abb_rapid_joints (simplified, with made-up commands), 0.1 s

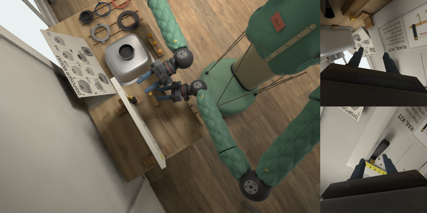R joints 50 47 -69 134 -14 -80 30, 719 -131 362, 98 3 -18, -15 68 -72, 50. L joints 71 26 -113 119 -20 -72 69, 658 -105 160, 86 -42 -29, 51 67 54, 58. Torso joints 782. Base. Camera 769 113 1261, -7 -14 -99, -86 51 -1
T_ROB_R: MoveAbsJ [49.6,47.0,-68.6,133.8,-13.7,-79.7,30.1], v10, fine, tool0;
T_ROB_R: g_MoveTo 50.3;
T_ROB_L: MoveAbsJ [70.7,26.3,-113.4,119.4,-20.2,-72.0,69.0], v10, fine, tool0;
T_ROB_L: g_MoveTo 57.8;
Set_torso [782.4];
Set_base [0.0,0.0,0.0];

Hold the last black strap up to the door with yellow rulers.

T_ROB_R: MoveAbsJ [49.2,50.1,-66.8,135.1,-2.9,-77.9,31.1], v200, fine, tool0;
T_ROB_L: MoveAbsJ [73.5,25.8,-114.7,120.7,-8.9,-69.9,64.3], v150, fine, tool0;
Set_torso [783.6];
Set_base [0.0,0.1,0.0];
